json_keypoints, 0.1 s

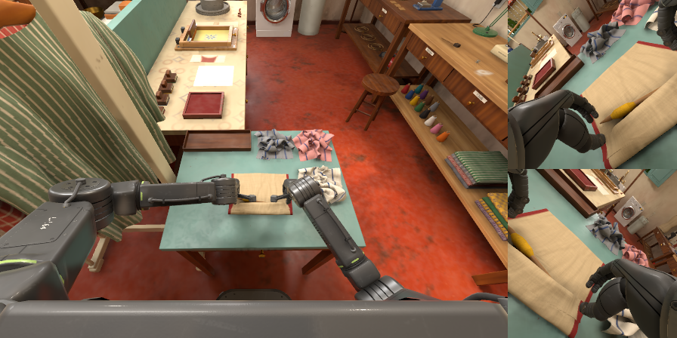R 464 -122 844, -11 0 -99, 99 0 -11, 24, tips 12 21 105, 20 58 105, 5 58 105, -9 33 55, -18 33 50. L 465 68 845, -10 0 -99, -99 0 10, 26, tips 12 -20 104, 20 -59 105, 5 -59 105, -8 -34 54, -19 -33 48. Base. Head 0 54. Camera 126 0 1499, 58 0 -81, 0 -100 0
{"right": {"points": [476.9, -121.4, 962.9, 442.1, -121.6, 846.0, 485.8, -121.5, 841.3], "thumb": [12.4, 21.1, 104.7], "index": [19.7, 57.7, 105.2], "middle": [5.4, 57.5, 105.2], "ring": [-8.5, 33.4, 54.8], "little": [-17.9, 32.9, 49.8]}, "left": {"points": [477.4, 67.7, 964.1, 441.8, 68.1, 847.2, 488.0, 68.0, 842.4], "thumb": [12.5, -20.0, 104.5], "index": [19.7, -59.1, 105.2], "middle": [5.5, -59.0, 105.1], "ring": [-8.3, -34.5, 54.4], "little": [-18.6, -33.4, 48.3]}, "base": [0.0, 0.0, 0.000], "head": [0.000, 0.950]}

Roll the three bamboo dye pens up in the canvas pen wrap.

{"right": {"points": [479.6, -121.4, 963.6, 444.2, -121.6, 846.2, 494.4, -121.4, 841.9], "thumb": [12.4, 16.3, 104.7], "index": [19.7, 61.1, 105.2], "middle": [5.4, 62.3, 105.2], "ring": [-8.3, 34.1, 54.5], "little": [-17.3, 33.0, 49.2]}, "left": {"points": [480.0, 67.7, 964.5, 444.0, 68.1, 847.1, 496.2, 67.9, 842.8], "thumb": [12.4, -15.4, 104.5], "index": [19.7, -63.3, 105.2], "middle": [5.5, -63.8, 105.1], "ring": [-8.3, -34.5, 54.7], "little": [-17.6, -33.4, 49.0]}, "base": [-0.1, 0.0, 0.000], "head": [0.002, 0.950]}
